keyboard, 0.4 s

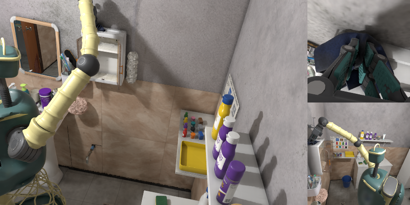R -357 509 1674, 9 82 57, 99 -1 -15, 13. Base. Camera 2110, 6 55 83, 99 -11 0

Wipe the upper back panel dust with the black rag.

> d44 s15 x7 B 0 0 0.1
